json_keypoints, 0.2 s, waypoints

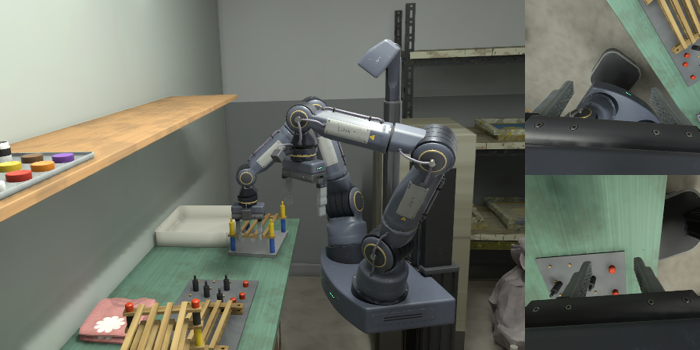R 391 -239 158, 0 -1 -100, -96 27 0, 60. L 298 242 410, 0 0 -100, 50 -87 0, 110. Base. Camera 556 1429 793, -13 -96 -24, -99 14 -4
{"right": {"points": [391.8, -237.7, 278.2, 429.8, -249.6, 158.1, 352.6, -227.7, 158.3]}, "left": {"points": [297.4, 242.3, 529.9, 329.9, 185.6, 410.0, 265.1, 298.3, 409.7]}, "base": [0.0, 0.0, 0.000]}

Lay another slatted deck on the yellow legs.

{"right": {"points": [421.5, -189.0, 267.7, 460.0, -200.1, 147.7, 382.8, -178.4, 147.7]}, "left": {"points": [297.5, 242.4, 529.8, 329.9, 185.6, 409.9, 265.1, 298.3, 409.6]}}
